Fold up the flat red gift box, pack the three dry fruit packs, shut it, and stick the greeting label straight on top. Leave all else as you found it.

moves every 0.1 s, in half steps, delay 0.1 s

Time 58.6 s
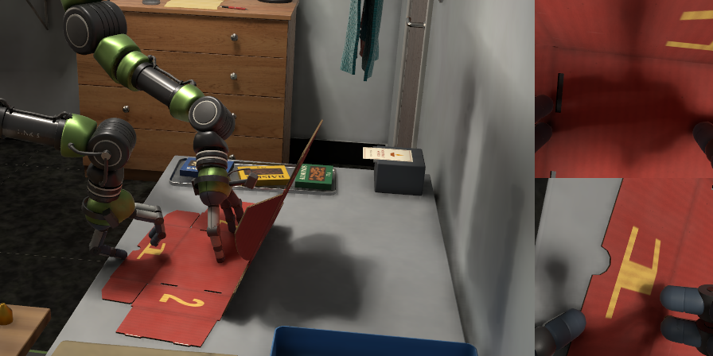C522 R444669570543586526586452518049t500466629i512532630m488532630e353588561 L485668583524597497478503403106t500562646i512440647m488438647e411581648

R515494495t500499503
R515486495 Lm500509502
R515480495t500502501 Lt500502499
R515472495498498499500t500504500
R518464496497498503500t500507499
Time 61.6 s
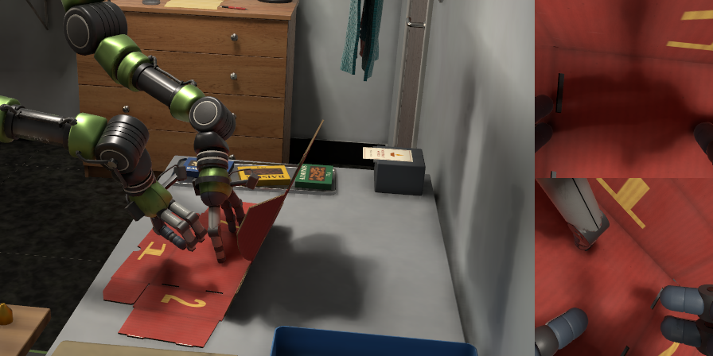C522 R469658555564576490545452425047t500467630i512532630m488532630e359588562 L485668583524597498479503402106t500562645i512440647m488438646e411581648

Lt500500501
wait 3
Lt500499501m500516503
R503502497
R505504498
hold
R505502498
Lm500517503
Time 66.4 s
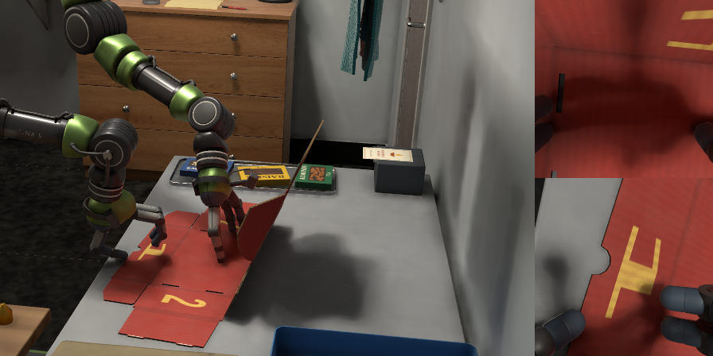C522 R445669570543587525586452519049t500465629i512532630m488532630e354588561 L485668583525597498479503402106t500563645i512440647m488439647e412581648

Rt500497504
Rt500498504
hold
R519514494t500500503
Rt500500503
Lt500493502
R521510495t500501503
R521508495
R521502495t500502503 Lt500493501m500522502
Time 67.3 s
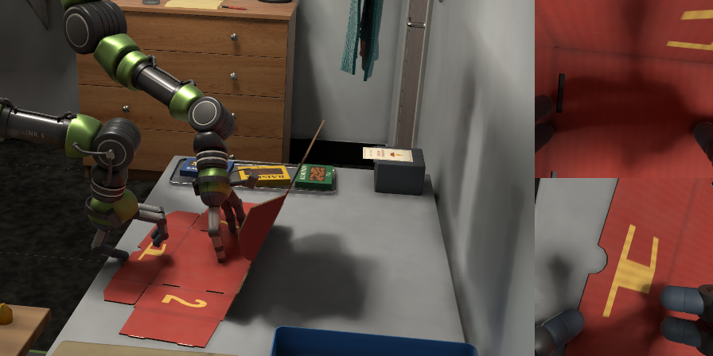C522 R445669569542587525587453518050t500465630i512532630m488532630e356588561 L485668583525597498479503402106t500563646i512440647m488439647e412581648

R521496495
R521492495t500504502 Lm500523502
R518486496t500506501
R518480496499498497500t500508499 Lt500492502
R520474497498498499500t500510498
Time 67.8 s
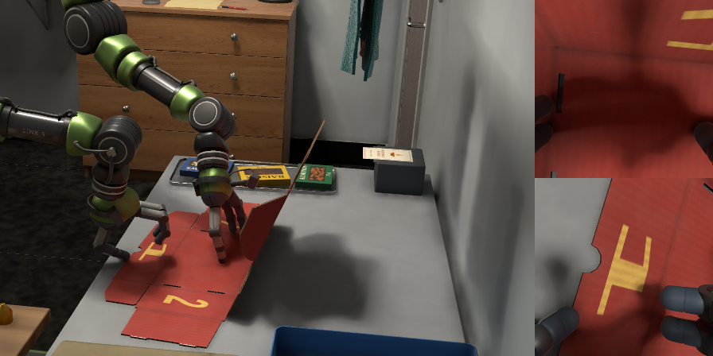C522 R446667569543587526586452518054t500460633i512532630m488532630e355588561 L485668582525597498480503402106t500562645i512440647m488438646e412581648

R520472497499498502500t500512497
R522476497t500513496
R520484498500500500500t500514495
Rt500515494 Lm500524503
Rt500515494
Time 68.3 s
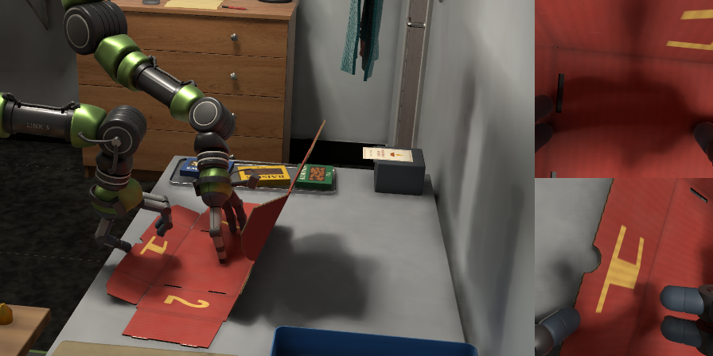C522 R447662568540588526587454519053t500462632i512532630m488532630e356588561 L485668582525597498480503402106t500562645i512440647m488438646e412581648

R517498500 Lt500492502
Rt500513495
Rt500512496 Lt500492502m500525503
hold
hold
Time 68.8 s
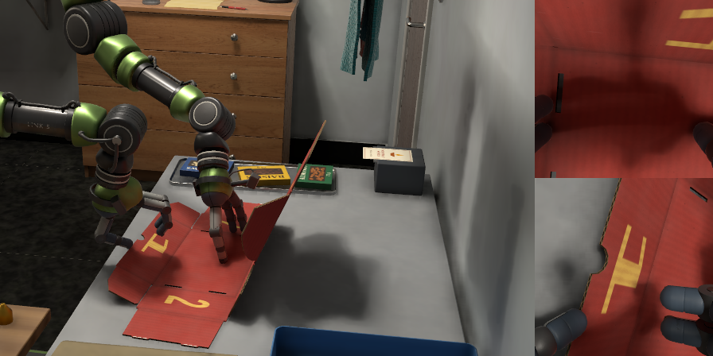C522 R447662568540588525587455519047t500467628i512532630m488532630e356588561 L485668582525597497480503402106t500562645i512440647m488438646e412581648

R523490500499500497500t500511498
R529480497500500500500
R538468494504506499500 Lm500526503
R544464490511514498500t500510498
R546468484518526491500
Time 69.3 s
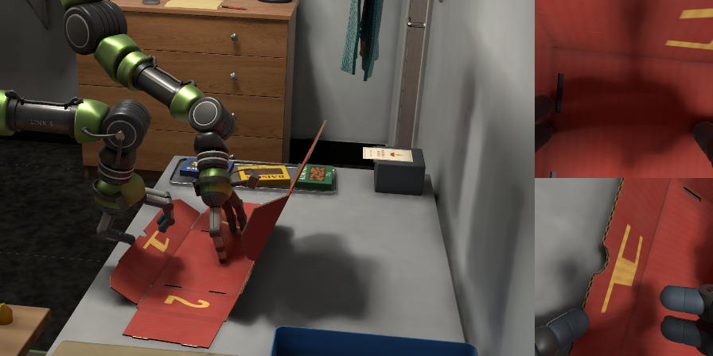C522 R448659568539588525588456518046t500469628i512532630m488532630e358588561 L486668582525597497480503402106t500562645i512440647m488438646e412581648

R543474481523534489500t500507499
R541480480522538485500t500505500
R536486481521540482500t500502501 Lm500527503
R534492480519542483500t500500502
R530498481516544484500t500497502
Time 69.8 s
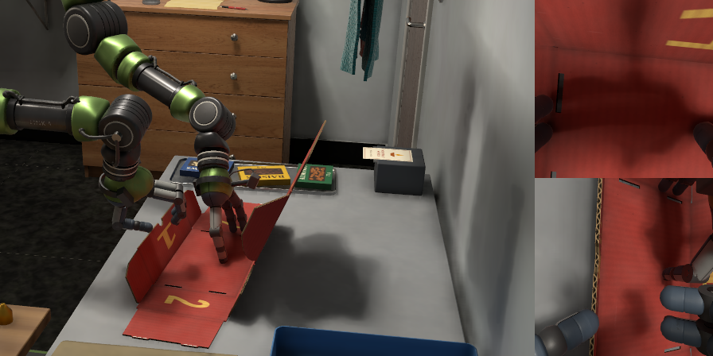C522 R456653564551581527585449491039t500475627i512532630m488532630e359588562 L486668582525597498480503402106t500562645i512440647m488438646e412581648

R528504480515546486500t500496502
R524510479513546488500t500494503
R524516479512546491500t500493503
R524516479510548495500t500495502 Lt500491502m500527503
R526514480510548497500t500496501
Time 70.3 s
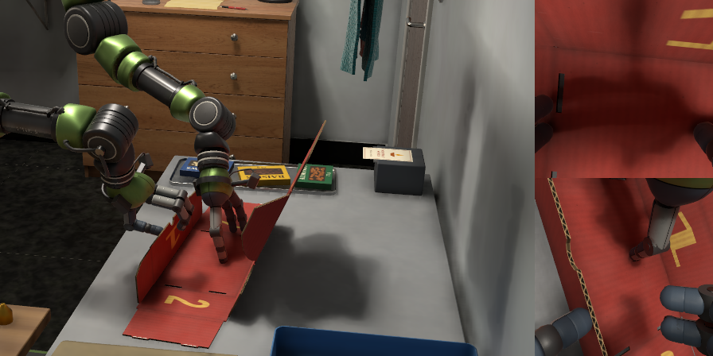C522 R461653560566574516572444459045t500469630i512532630m488532630e355588563 L486668582525597498480503402106t500562645i512440647m488439646e412581648

R529512483509548499500
R534516482509546503500
R538518482508544507500
R536520483508538507500
R528518487506528506500t500501500 Lm500528503
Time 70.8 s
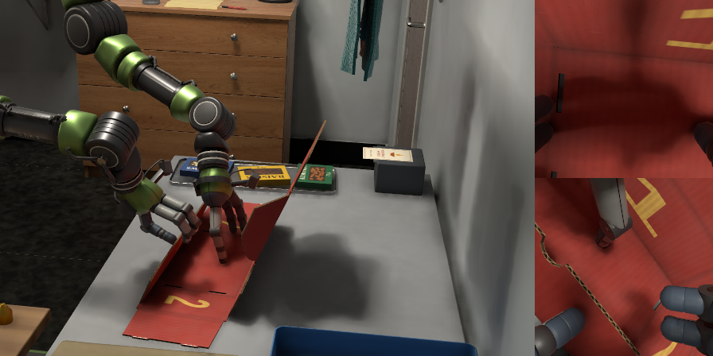C522 R467656556567574497554449433050t500465630i512532630m488532630e357588563 L486668582525597498480503402106t500562645i512440647m488439646e412581648

R520512490505516504500t500502499
Rt500503499
R510504497t500503499 Lt500490502
Rt500503499
Rt500503500 Lm500528502
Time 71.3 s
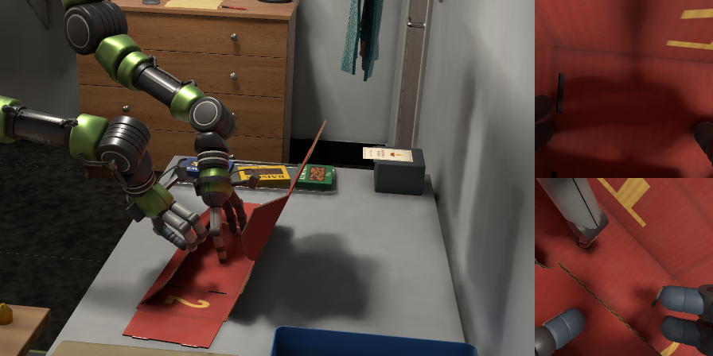C522 R470658554564576492546453425049t500466630i512532630m488532630e360588562 L486668582525597498480503402106t500562645i512440647m488439647e412581648

R507502498t500503500
hold
hold
Rt500502500
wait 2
R494494500497502501500t500493512i500508511m500509511 Lm500529502
R480488503497504503500t500490519i500511516m500512516
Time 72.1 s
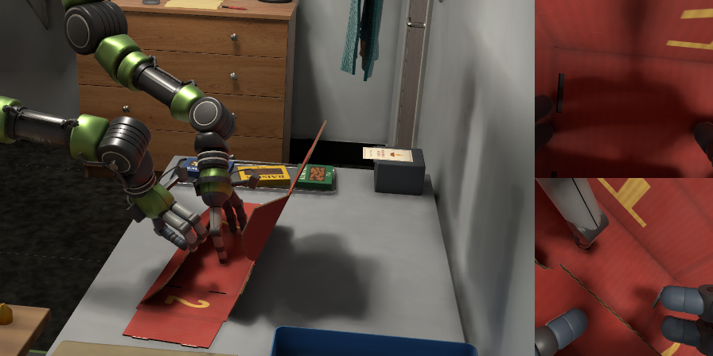C522 R470659554564576492546453425047t500467629i512532630m488532630e361588562 L486668582525597498480503402106t500562645i512440647m488439647e412581648

R456482510494508511500t500490518
R440482515492510516500t500494511i500505507m500505507
R424482516490514524500t500495505 Lt500489502
R420482510489516526500t500496502
R428470488495518521500t500497500
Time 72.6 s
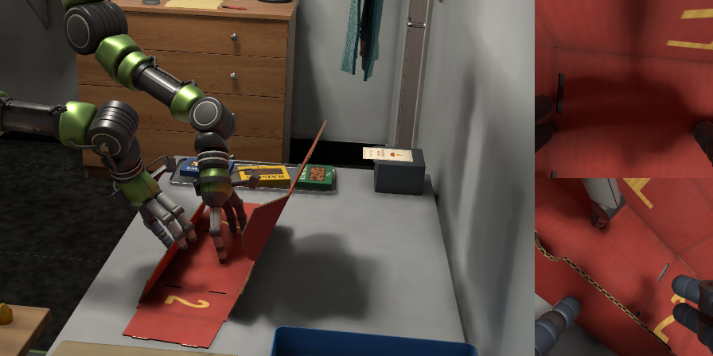C522 R460655556557581485546453424070t500457649i512544646m488545646e353588562 L486668582525597498480503402106t500562645i512440647m488439647e412581648

R442458459504518514500t500499497
R454462427516522508500t500500496
R461476406526528505500t500500496
R463488394531532502500
R466492393531534502500 L489534507m500530502
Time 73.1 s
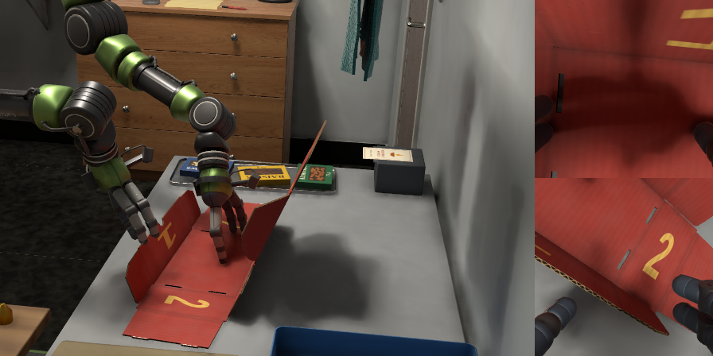C522 R447648549546587481540460418072t500455647i512544647m488545647e346586567 L486668582525597498480503402106t500562645i512440647m488439647e412581648

R469494407527528501500
R476496428521522501500
R487498457512514502500
hold
Lt500489502
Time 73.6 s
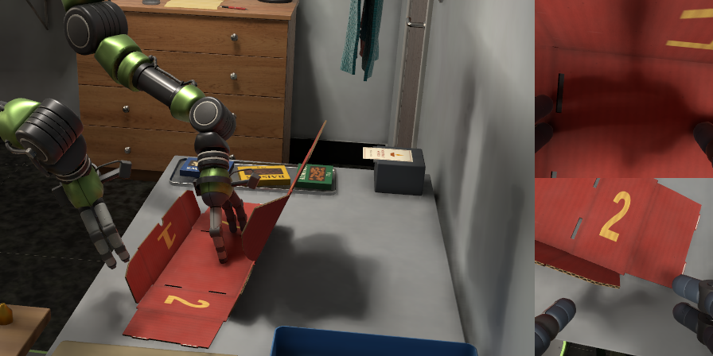C522 R440646528542590491521480404073t500455645i512544647m488545647e354587571 L486668582525597498480503402106t500562645i512440647m488439647e412581648

hold
hold
R506520494 Lm500530501
R513538488
R522560478
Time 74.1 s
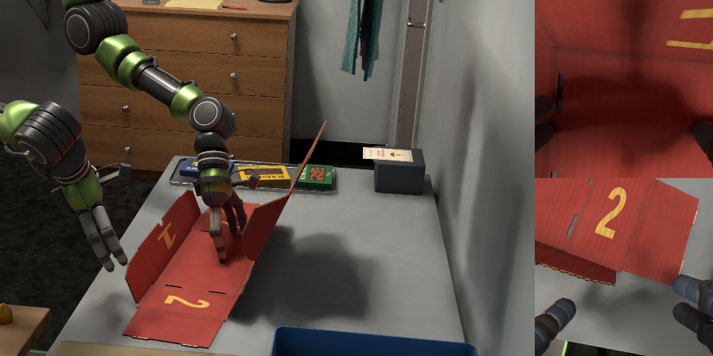C522 R440648527541591490520481404073t500455645i512544647m488545647e354587570 L486668582525597498480503402106t500562645i512440647m488439646e412581648

R531568473502500501500
R546552472505506504500 Lm500530502
R557524476508514507500
R567500490511522510500
R570490505513528511500
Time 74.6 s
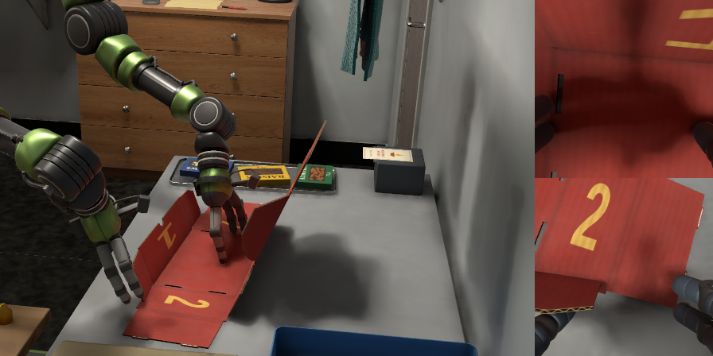C522 R448658522538592491516484403073t500454645i512544647m488545647e363588563 L486668582525597497479503402105t500562645i512440647m488440646e412581648

R567490528514530513500
R559494544516532516500 Lt500489502
R545504558515532518500
R532510566515530518500
R513518570511528517500 Lm500529502
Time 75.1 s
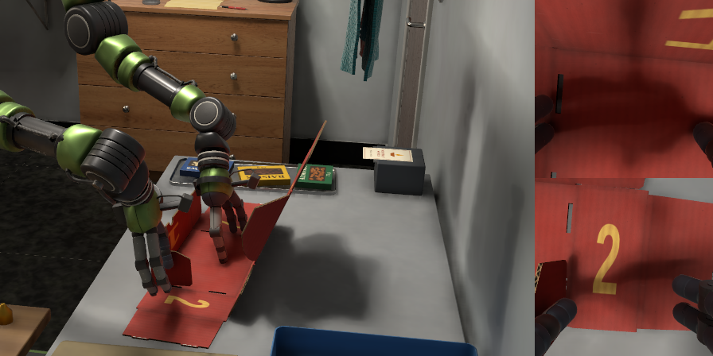C522 R460657530525597494494495400072t500456645i512544647m488545647e371588558 L486668582525597497479503402105t500562645i512440647m488440646e412581648

R496522571510526514500
R481522567507520511500
R473520558506512508500t500498500 Lm500529503
R477516543504506508500
R485510524
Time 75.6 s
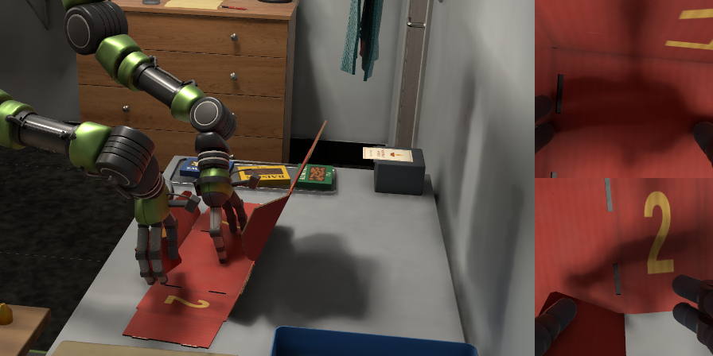C522 R458661544515599496479500402072t500455645i512544647m488545647e368589560 L486668582525597498479503402105t500562645i512440647m488440646e412581648

R500502500500500500500
R514494477499496496500
R525484447495488490500t500499501
R532478420493482485500
R531480401495482479500
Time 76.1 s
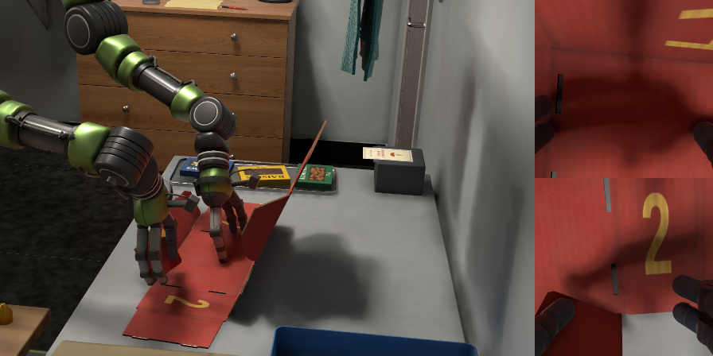C522 R459660541518598496482499402074t500453646i512544647m488545647e368589560 L486668582525597498479503402105t500562645i512440647m488440647e412581648

R529488392498486476500t500501500
R533498393504500472500 Lt500489503
R541508400507512473500t500501499
R547512415510526476500
R551512427511536481500 Lt500489502m500528502
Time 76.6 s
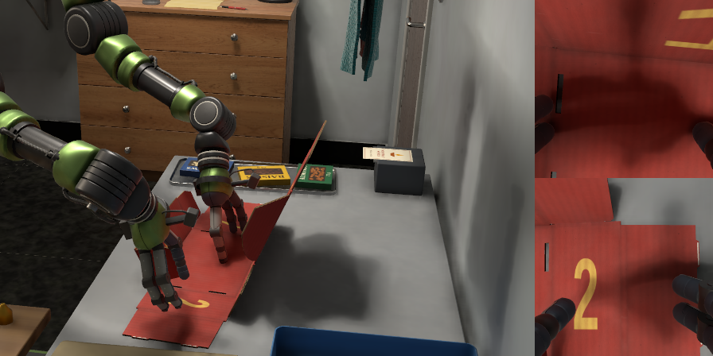C522 R467658518536593498485504401073t500454646i512544647m488545647e376588553 L486668582525597497479503402105t500562646i512440647m488440647e412581648

R552512438512542485500
R551514444512544485500
R554514455511544487500
R556514469512544485500
R560514487513544486500
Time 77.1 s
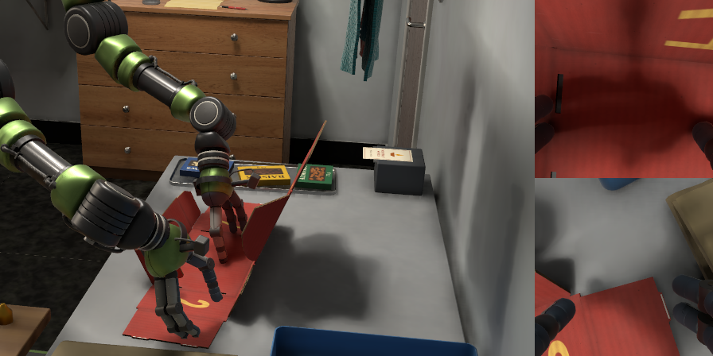C522 R479661506546589493456516412073t500454645i512544647m488545647e383586546 L486668582525597497479503402105t500561646i512440647m488439647e412581648

R561516500513542486500 Lt500490501
R553514506510536489500
R542512506508526490500
R525506502505516493500 Lm500528502
R512504502
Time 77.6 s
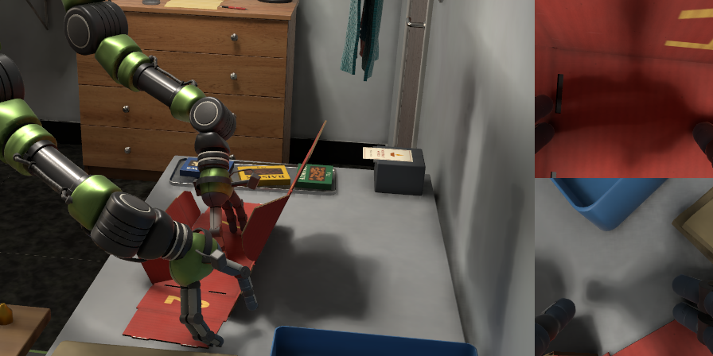C522 R490664505551585488436528428073t500454645i512544647m488545647e387585545 L486668582525597498479503402105t500562645i512440647m488439647e412581648

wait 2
Lt500490502
R502500501
hold
R506500508499498502500 Lm500527502
R512498525497492501500
R511496536496484501500
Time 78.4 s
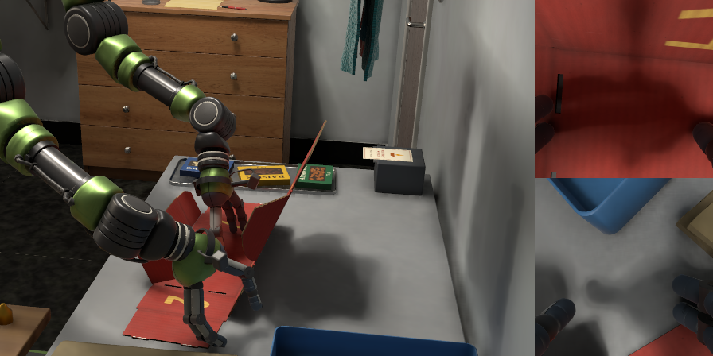C522 R491664506552585487436529429073t500454645i512544647m488545647e387585546 L486668582525597498479503402105t500562645i512440647m488439647e412581648

R501492534490474499500
R478490520486466497500 Lt500490503
R456486506485462495500
R443484505486462493500
R440484521486462493500 Lt500490502
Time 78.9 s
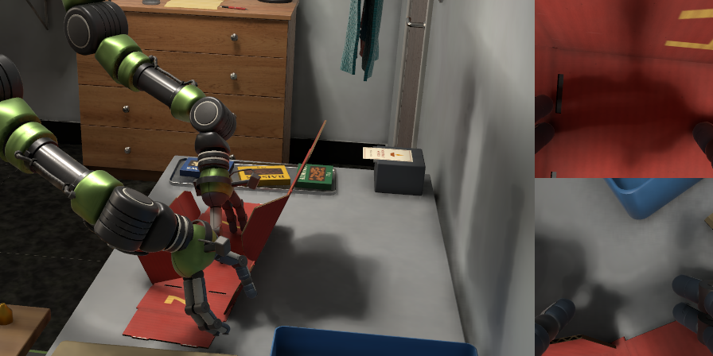C522 R489661511555583491451524416073t500454645i512544647m488545647e385586547 L486668582524597498479503402105t500562646i512440647m488440647e412581648

R451486542486466493500
R464488560485470495500
R481496572487476493500
R494502576491482495500 Lt500491502
R505510576494490494500t500499501
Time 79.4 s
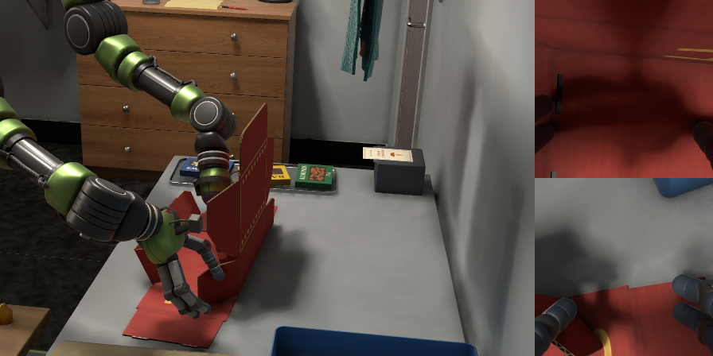C522 R479658520561579496474516405072t500455645i512544647m488545647e375588554 L486668582525597497479503402105t500562646i512440647m488439647e412581648

R516516576496496494500
R527522569498500493500
R541524559499500491500t500498500
R545522546 Lt500491501m500526501
R541516529498500493500t500497500
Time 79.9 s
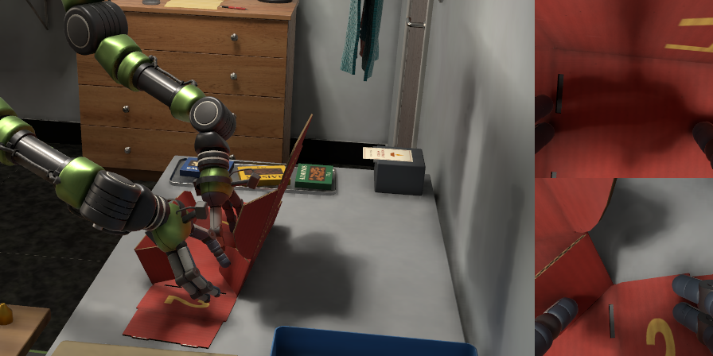C522 R482661535565576496478514403071t500456646i512544647m488545647e372588557 L486668582525597497479503402105t500562646i512440647m488440647e412581648

R528510516
Lm500526502
R496498494501500503500t500499499
R473490480501500504500
R458482458502500507500 Lm500526503
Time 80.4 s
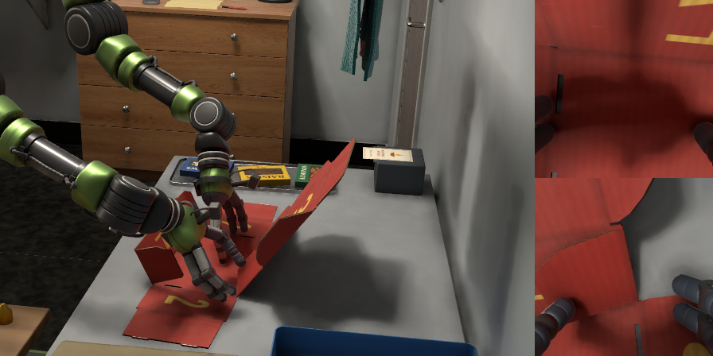C522 R487663539567574496479514403074t500453646i512544647m488545647e375588557 L486668582525597497479503402105t500562645i512440647m488440646e412581648

R450476436502498511500
R448478418503498516500
R448484407505498523500t500501500
R450492413505498523500
R460496427505496523500 Lt500491502m500526503
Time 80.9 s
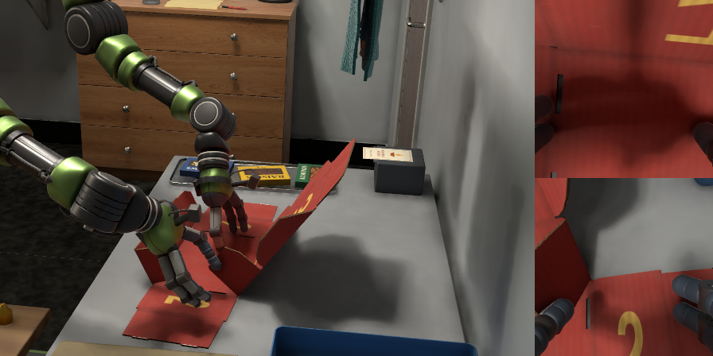C522 R476659526560580498479514403074t500453645i512544647m488545647e373588556 L486668582525597498479503402105t500562645i512440647m488439646e412581648

R471500450503498516500
hold
R494502492501500504500 Lt500491503
hold
hold
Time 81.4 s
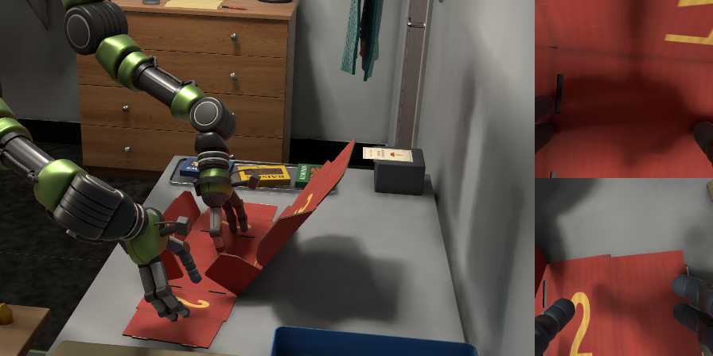C522 R470658515552586501479514403073t500454645i512544647m488545647e376588552 L486668582525597498479503402105t500562645i512440647m488439646e412581648

Lm500525503
R501490504502498501500t500492500i500508500m500508500 L489528507t500490500i500508500m500516501
R497472516506494502500t500484500i500517500m500516500 L489518507t500489500i500512500m500514501
R491446531512488502500 L489500507i500512500m500513500
R483420547518482504500 L491478507500502500500t500487501i500510500m500514501
